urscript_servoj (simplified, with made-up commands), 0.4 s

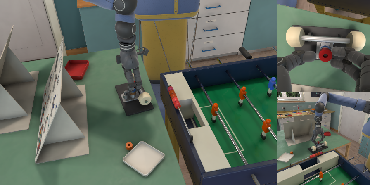R joints 105 37 -108 107 -78 8 139, 746 -181 833, 0 0 -100, 94 33 1, 32, tips 0 -28 158, 15 26 160, -15 27 160. Torso joints 562. Base. Camera 1699 -80 1576, -77 -6 -64, -2 100 -6
servoj([1.8253, 0.6430, -1.8822, 1.8592, -1.3604, 0.1411, 2.4346])
rq_move(201)
set_thumb([0.000, -0.028, 0.158])
set_index([0.015, 0.026, 0.160])
set_middle([-0.015, 0.027, 0.160])
set_torso([0.562])
set_base([0.000, 0.000, 0.0000])

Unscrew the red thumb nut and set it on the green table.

servoj([1.8755, 0.6274, -1.9588, 1.8645, -1.3013, 0.1684, 2.8020])
rq_move(202)
set_base([0.000, 0.000, 0.0001])
